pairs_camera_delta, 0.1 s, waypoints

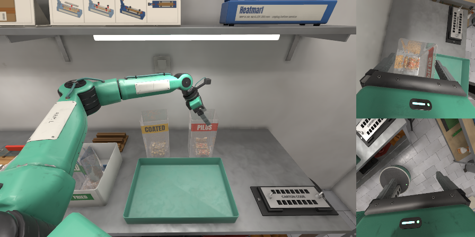R 541 282 142, 7 74 67, 90 23 -36, 110. L 136 -14 705, 57 68 47, 1 56 -83, 110. Base. Head 26 34. Camera 1440, 0 -82 -57

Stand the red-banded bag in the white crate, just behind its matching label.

R: position x=+1 y=+0 z=+0 rotation rx=+0.2 ry=-0.5 rz=-0.2 | L: position x=+0 y=+23 z=+15 rotation rx=+0.1 ry=-0.1 rz=-0.1 | base forward=+0 left=+0 turn_left=+0.0 | head pan=-0.7 tilt=+0.0
